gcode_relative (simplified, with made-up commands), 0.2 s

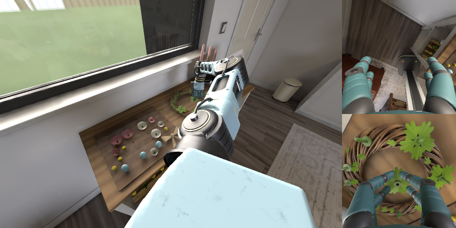R 181 -764 73, 0 0 -100, -40 91 0, 9, tips 19 -17 130, 19 8 129, -19 23 130, -19 -27 131. L 543 199 283, 0 0 -100, 0 -100 0, 112, tips 19 66 131, 19 -66 131, -19 -66 131, -19 66 131. Base. Head -67 45. Camera 84 -76 583, 27 -65 -71, -92 -39 0

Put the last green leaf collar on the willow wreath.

T1 G91 G1 X0.3 Y-0.1 Z0.4 A0.0 B0.0 C0.0 S0.0
T1 M100 (thumb) 0.0 -2.9 0.0
T1 M100 (index) 0.0 4.1 2.0
T1 M100 (middle) 0.0 3.4 1.9
T1 M100 (ring) 0.0 -3.4 1.3
T2 G91 G1 X0.2 Y-0.3 Z-0.1
